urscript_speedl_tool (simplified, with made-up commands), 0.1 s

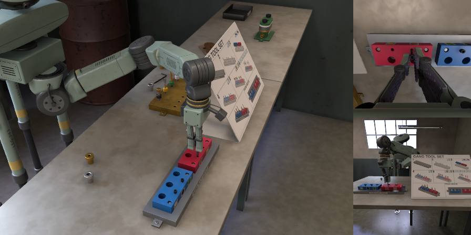R 53 669 839, 0 100 0, -41 0 -91, 8. Base. Camera 767, -1 56 83, 100 1 0

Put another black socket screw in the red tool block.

speedl(in_tool([0.000, 0.001, 0.022, 0.00, 0.00, 0.00]), a=5)
rq_move(255)
set_base([0.000, 0.000, 0.00])
